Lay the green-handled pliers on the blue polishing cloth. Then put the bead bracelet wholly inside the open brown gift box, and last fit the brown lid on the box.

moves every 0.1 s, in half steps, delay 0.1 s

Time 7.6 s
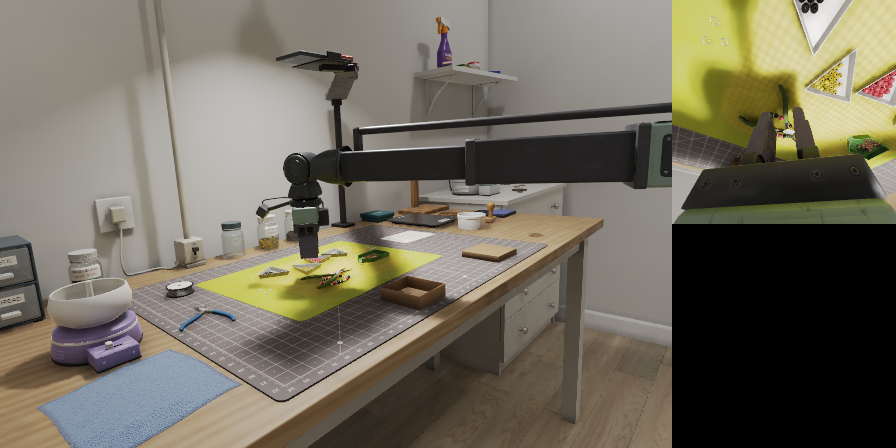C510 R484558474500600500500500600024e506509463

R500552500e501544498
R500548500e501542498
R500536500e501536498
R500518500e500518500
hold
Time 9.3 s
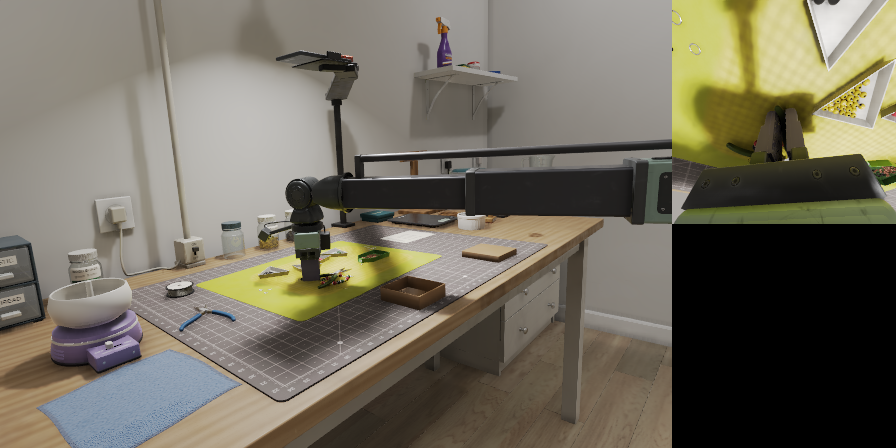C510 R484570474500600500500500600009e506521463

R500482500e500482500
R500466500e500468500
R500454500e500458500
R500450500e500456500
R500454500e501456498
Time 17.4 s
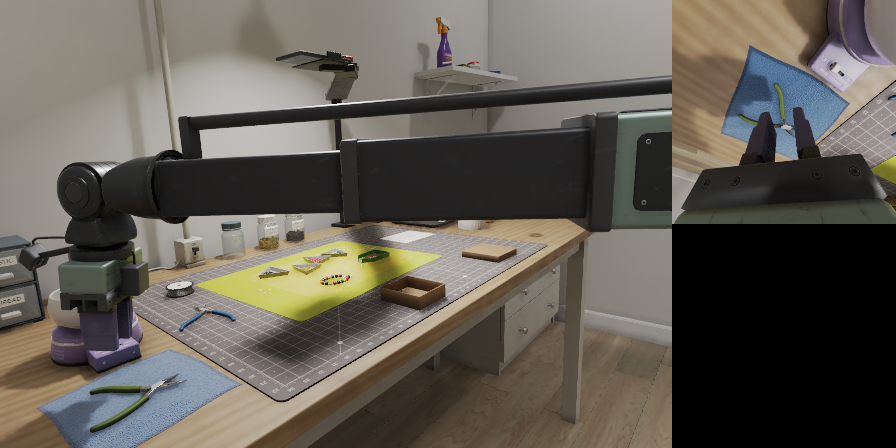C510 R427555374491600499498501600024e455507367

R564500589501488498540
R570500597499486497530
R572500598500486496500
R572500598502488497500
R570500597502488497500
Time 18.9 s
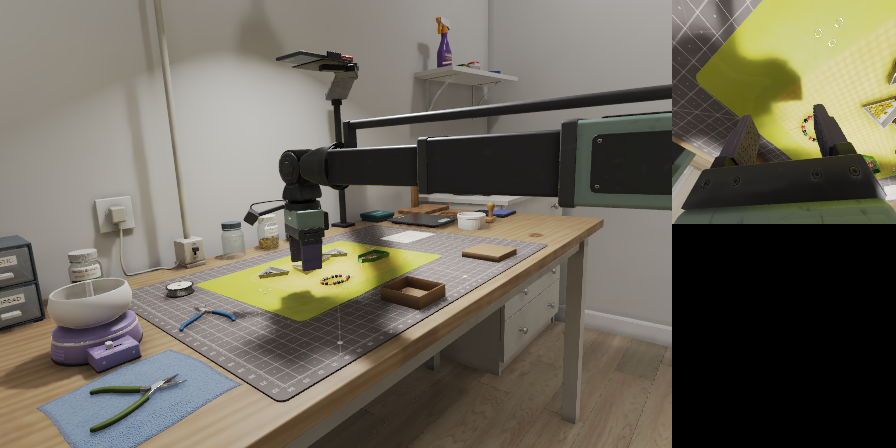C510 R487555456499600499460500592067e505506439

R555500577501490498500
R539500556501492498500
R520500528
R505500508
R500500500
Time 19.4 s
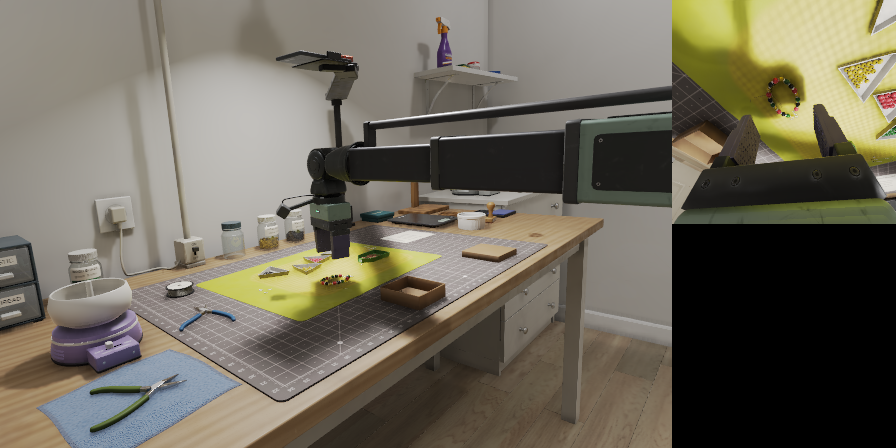C510 R496555469500600499455501589067e512506450

hold
R500502500
R500510500e501510498
R500526500e501526498
R498542499e501538498
R498552499e501544498
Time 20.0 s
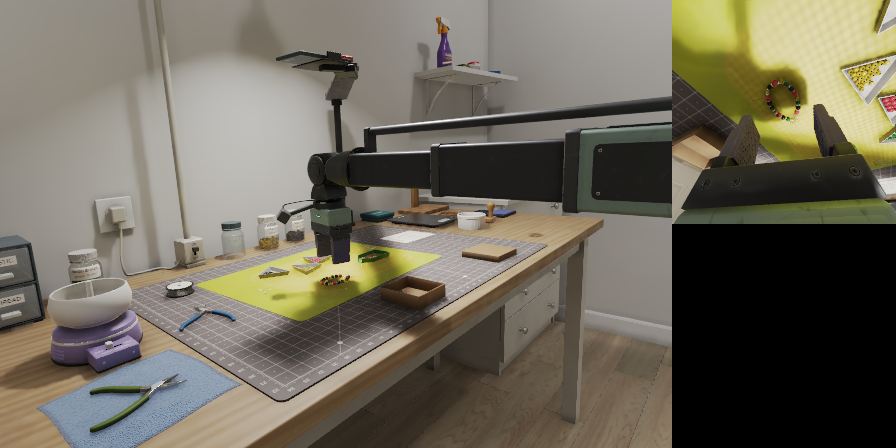C510 R496559469500600500455500589067e512509450

R500552500e501544498
R500548500e500544500
R500536500e500536500
hold
hold
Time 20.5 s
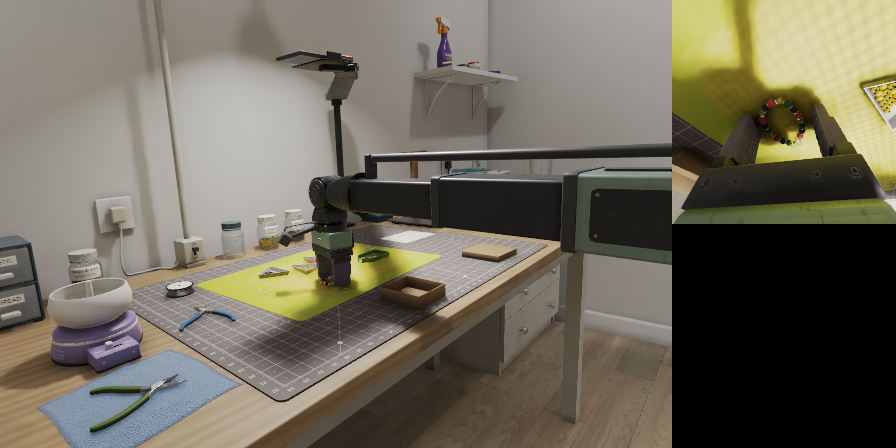C510 R496570469500600500455501589067e512522450

R500498500500500500460
R500500500500500500460
R500500500500500500460
hold
hold
R500500500500500500460
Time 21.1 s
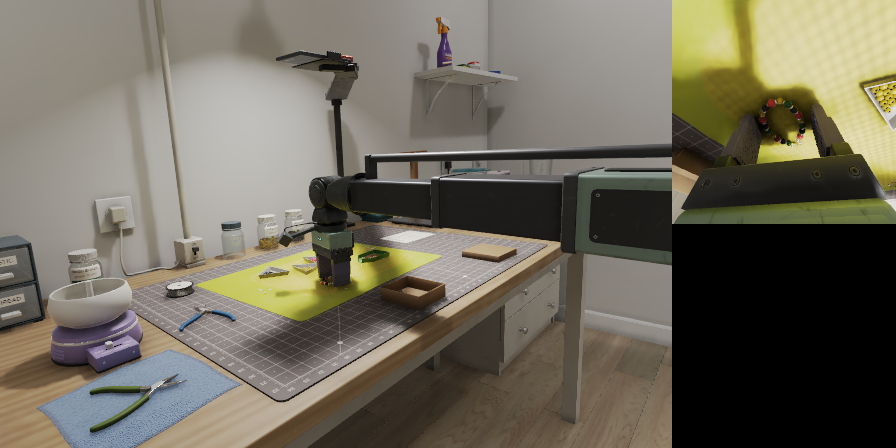C510 R496570468500600500455501589049e512521450

R500502500500500500471
hold
R500500500
hold
hold
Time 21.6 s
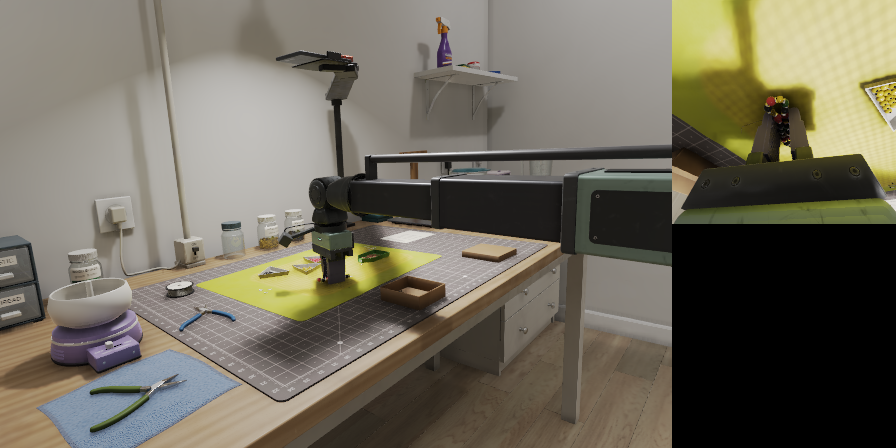C510 R496570468500600500455500589015e512521450

R500500500500500500497
hold
R500500500500500500497
hold
hold
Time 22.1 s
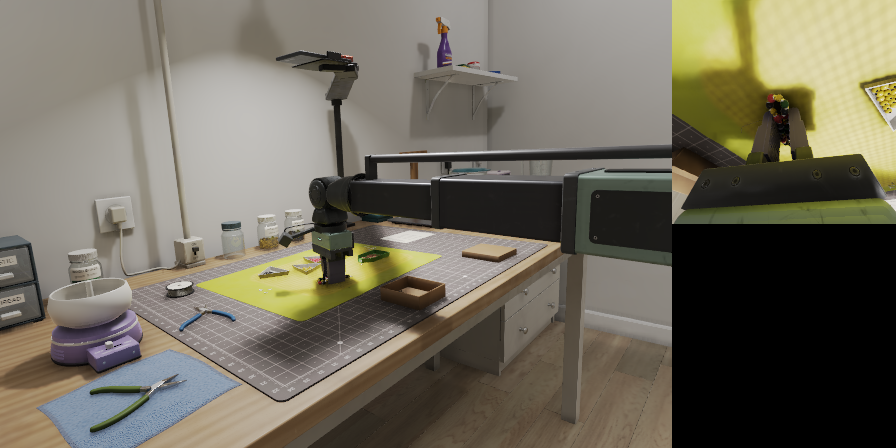C510 R496570468500600500455500589015e512521450

R500498500
R500490500e500490500
R500476500e500476500
R500460500e500464500
R500450500e500456500
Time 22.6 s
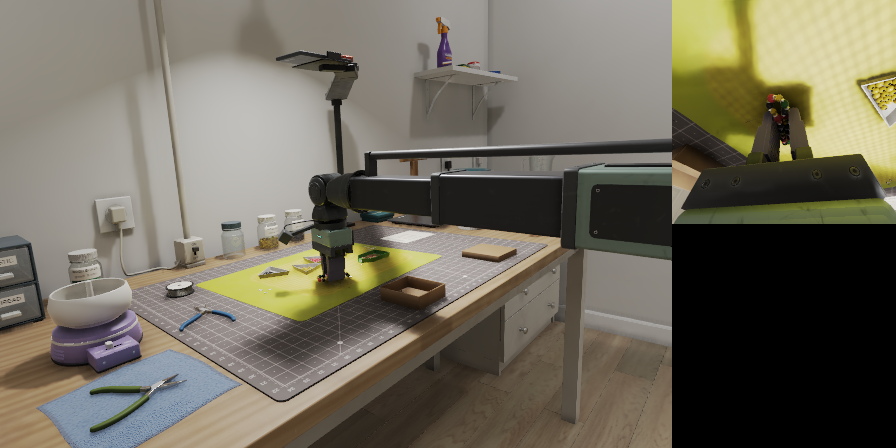C510 R496567468500600500455500589015e512517450

R500444500e500456500
R500446500e500456500
R500452500e500458500
R500466500e500466500
hold
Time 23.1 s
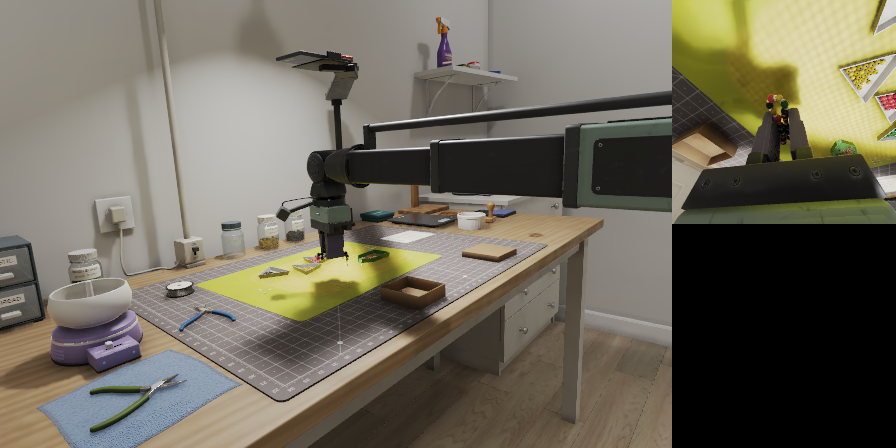C510 R496555468500600500455501589015e512506450

hold
hold
hold
R518500485500506500500
R540500468500514500500
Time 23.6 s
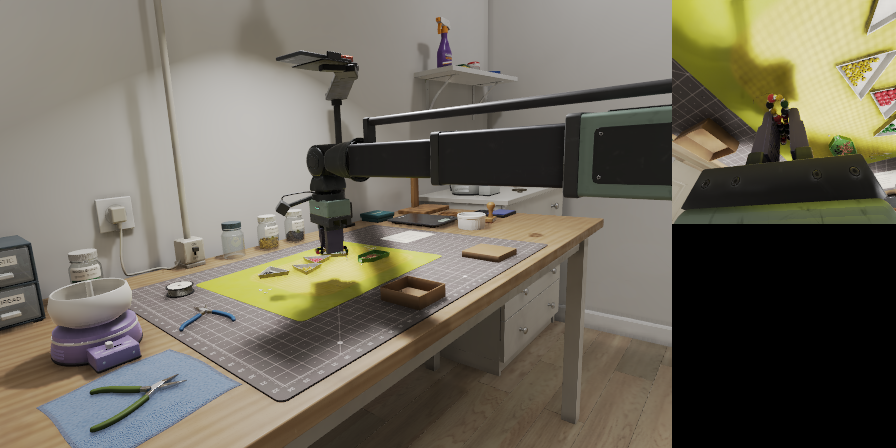C510 R496553468500600500455500589015e512505450

R563500449502522501500
R579500437502528501500
R586500430500530500500
R586500430498528499500
R586500430500530500500
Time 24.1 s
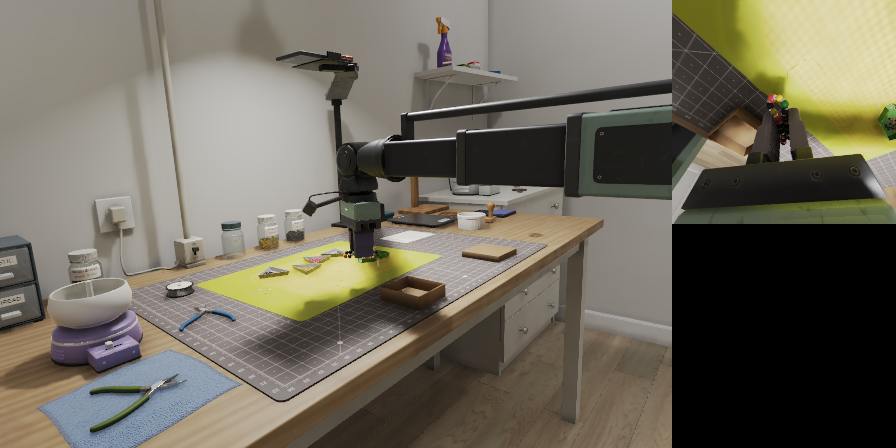C510 R514553454499600500475499597015e530505435

R582500432500530500500
R568500445498524499500
R546502462499516497500
R524502479
R507500492500502500500
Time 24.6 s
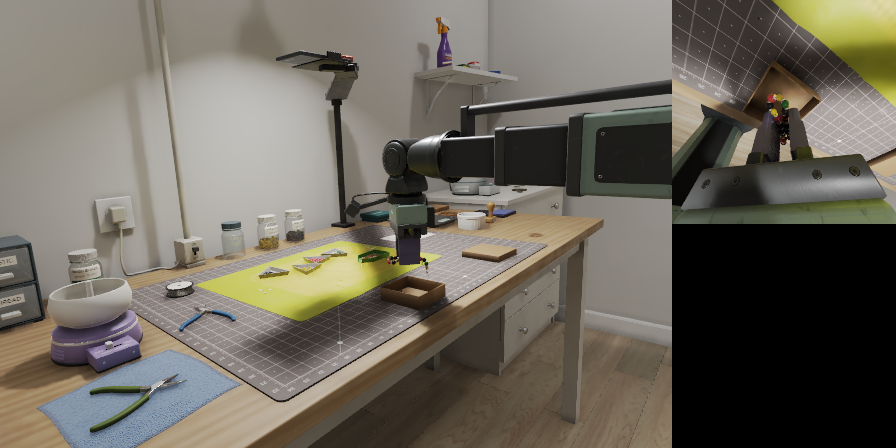C510 R533554438500600501499499600015e548505418

hold
hold
hold
hold
hold
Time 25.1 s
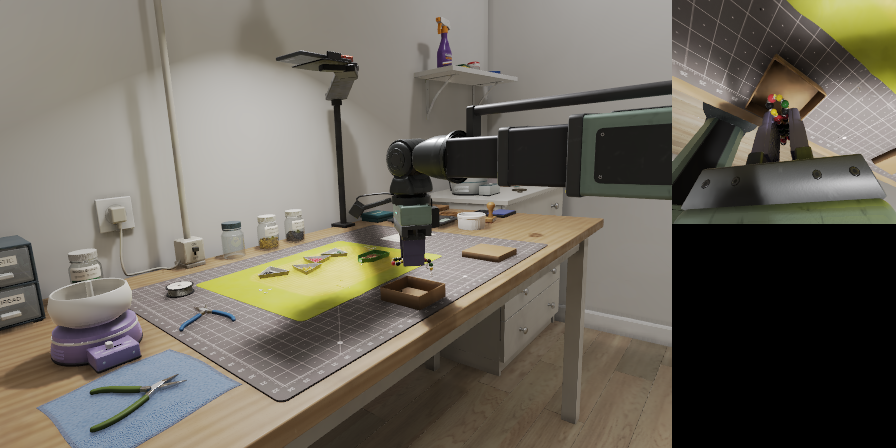C510 R534554437500600501500499600015e549505417

hold
hold
R500508500e499508502
R500522500e499522502
R499538502e499536502
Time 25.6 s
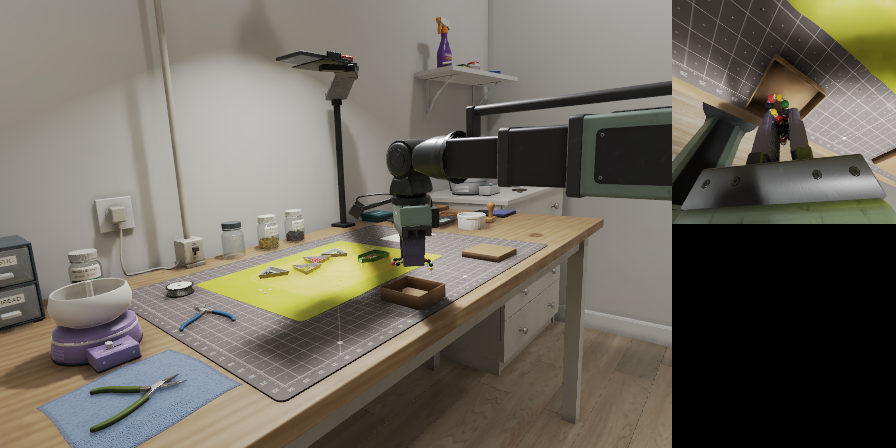C510 R534555437500600501500499600015e549507417

R500550500e499542502
R500552500e500544500
R500544500e499544502
R500530500e499530502
hold
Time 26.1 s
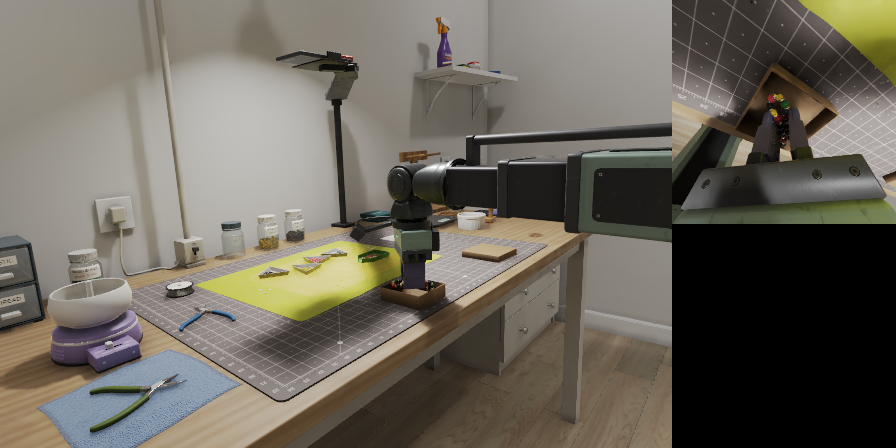C510 R534566437500600501500499600015e549517417

R500500500
hold
hold
R500500500500500500512
hold
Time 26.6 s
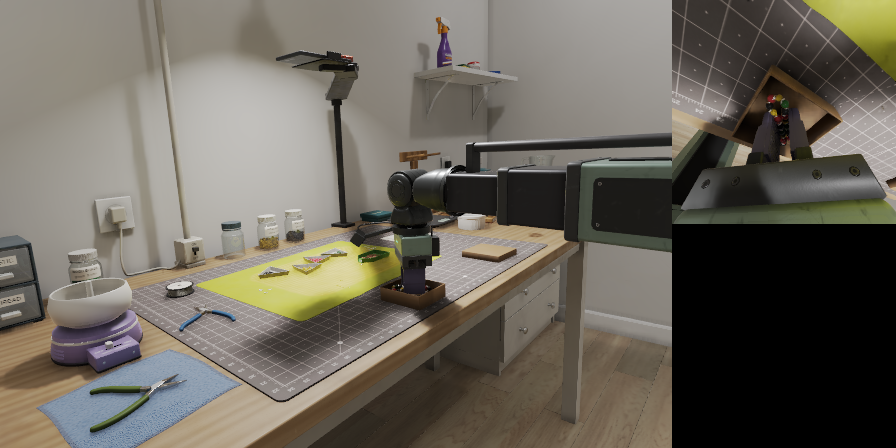C510 R534567437500600501500499600015e549518417

hold
hold
hold
hold
hold
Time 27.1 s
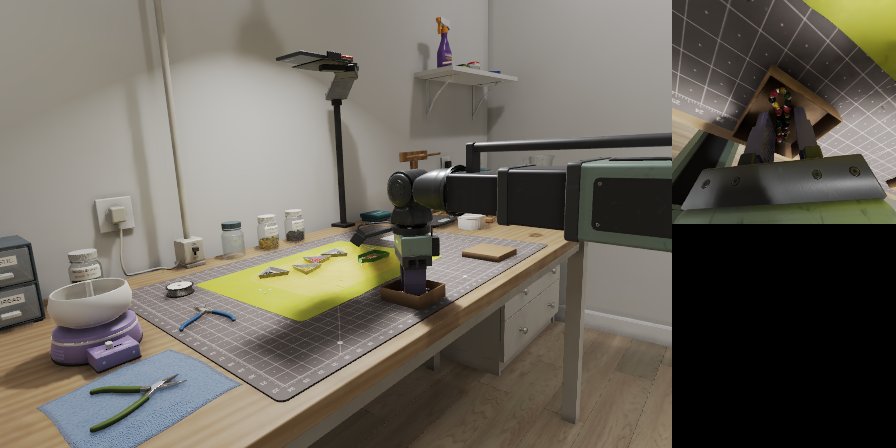C510 R534567437500600501500499600027e549518417

R500498500
R500486500e500486500
R500468500e500470500
R502454501e500458500
R500454500e500456500
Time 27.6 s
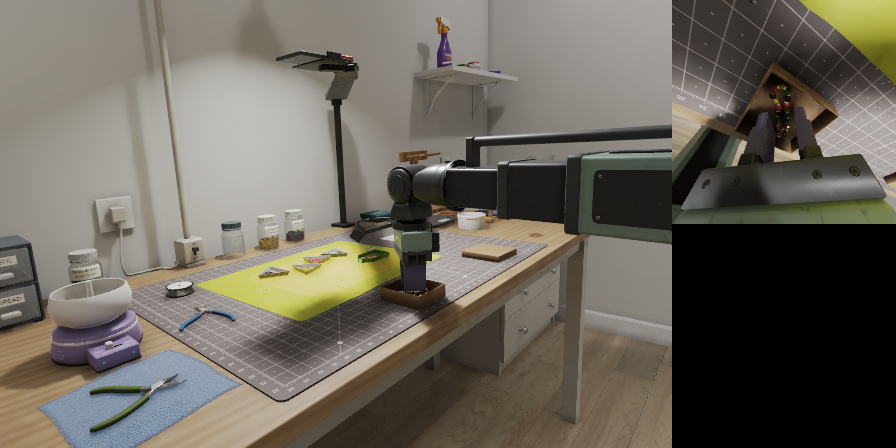C510 R534563437500600501500499600027e549513417

R500460500e500460500
R500476500e500476500
hold
hold
hold
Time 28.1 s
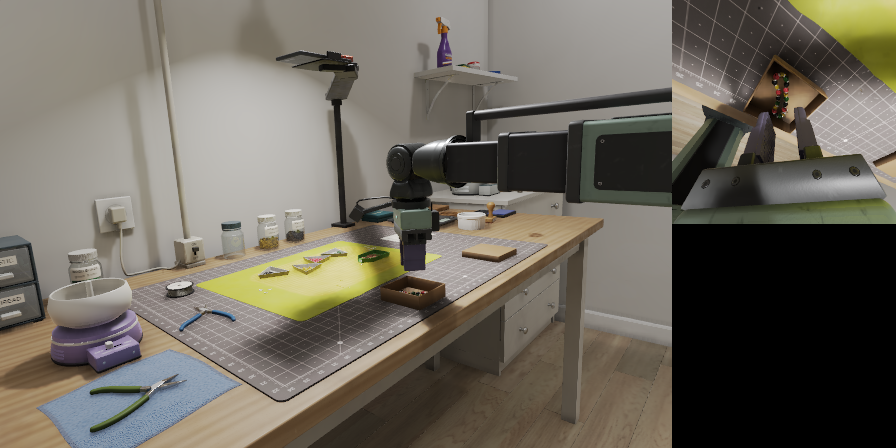C510 R534556437500600501500499600027e549507417

hold
R516500521500500500540
R533500547500500500540
R549500573498502499540
R561500590498502499540
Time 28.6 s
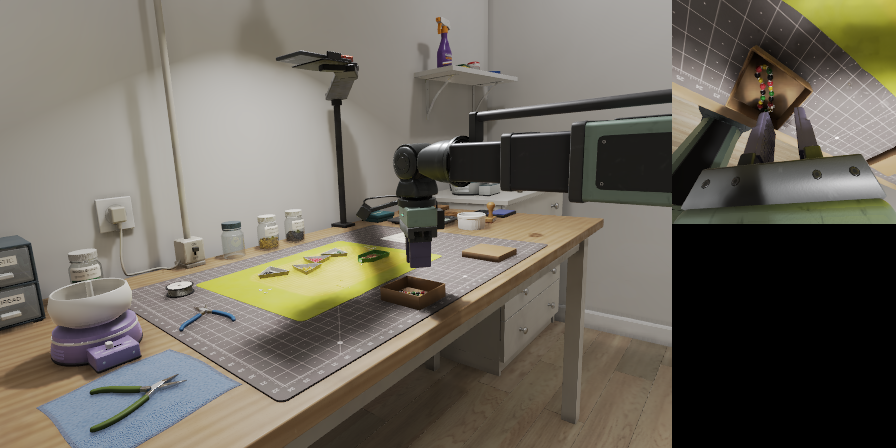C510 R541556446500600500500500600034e554507426

R566500600500502500540
R568500601501502498534
R570500602
R570500602
R568500601502502501500
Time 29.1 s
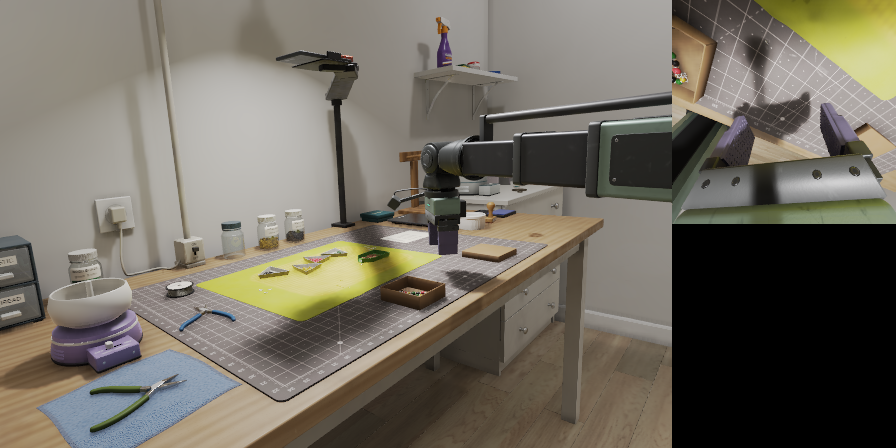C510 R560556474500600499501501600082e569507451

R568500601
R569500599501502498500
R566500597
R553500580
R538500557500502500500
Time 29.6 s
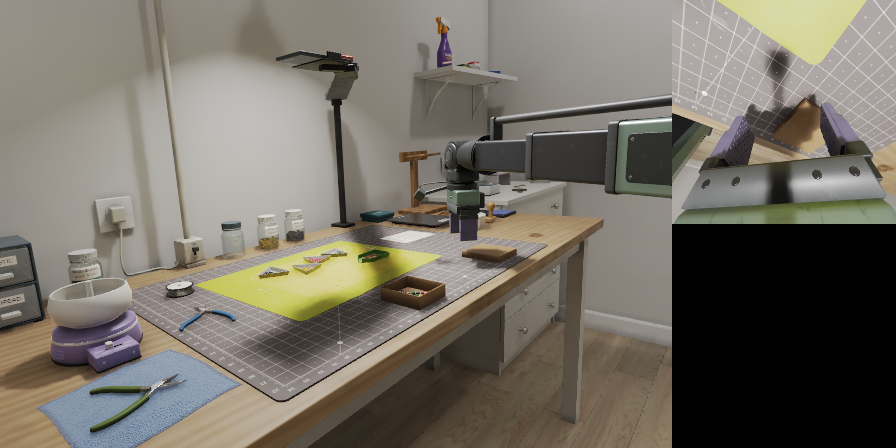C510 R578556500500600499503501600082e583507476

R520500528
R507500509
hold
hold
hold
R500510500e498510499
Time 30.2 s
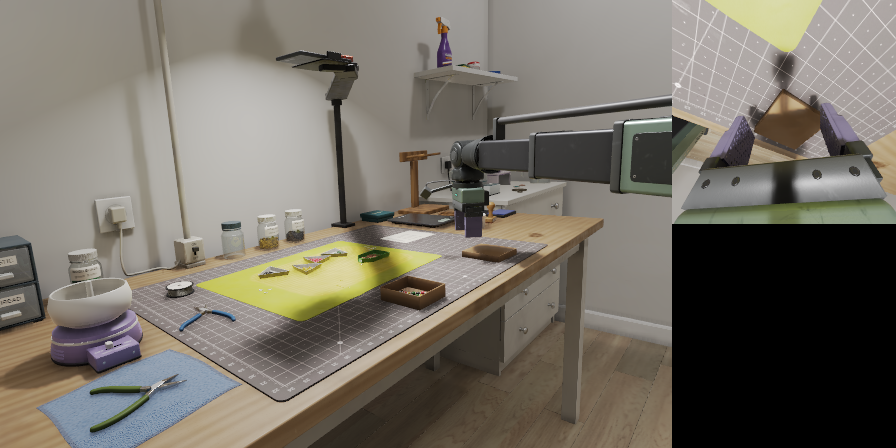C510 R581556503500600499503501600082e585507479

R500528500e498528499
R499544502e500540500
R499550502e500544500
R500550500e500544500
R501544498e499544497
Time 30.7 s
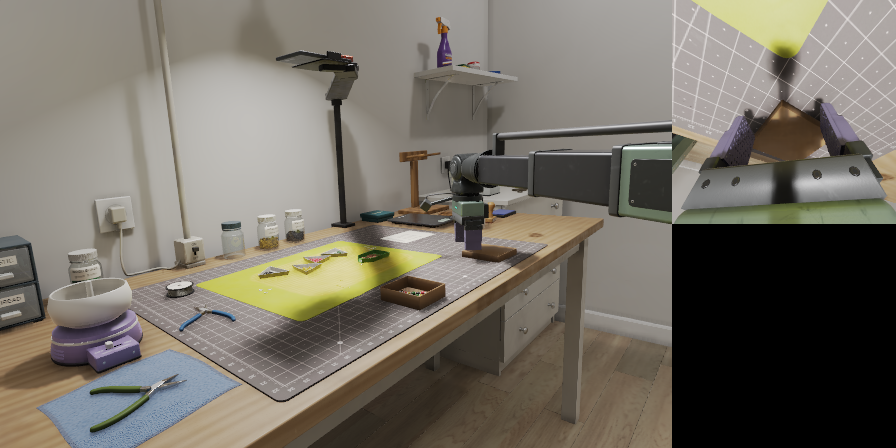C510 R580566504500600499503501600082e585517480

R500530500e500530500
hold
R500500500
hold
hold
R509500501
